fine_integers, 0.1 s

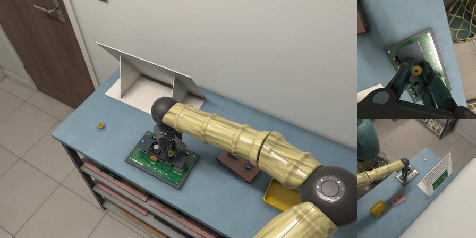R 657 -132 86, 0 -1 -100, -54 84 0, 21. Base. Camera 129 -306 997, 59 15 -79, 22 -98 -3
65705,-13209,8627,8906,-30094,95,2131,0,0,0

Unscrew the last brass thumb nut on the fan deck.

65704,-13152,8701,6249,-30749,82,2944,6,1,5
